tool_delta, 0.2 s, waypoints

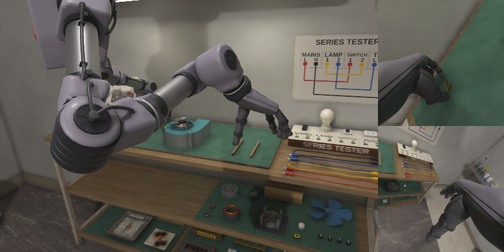R 145 332 703, 0 100 0, 94 0 34, 96, tips 15 -12 123, 26 105 124, 5 106 125, -16 106 122, -40 102 103. L -192 623 1649, 0 100 0, -82 0 -57, 24, tips 15 -19 124, 23 -73 125, 5 -43 74, -11 -40 66, -27 -38 59. Base. Camera 667, -3 38 92, 100 8 0

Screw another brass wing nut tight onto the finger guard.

R500500500t500500500i500500500m500500500r500500500l500500500 L501500511500500500501t501500500i500500500m500500500r500500500l500500500
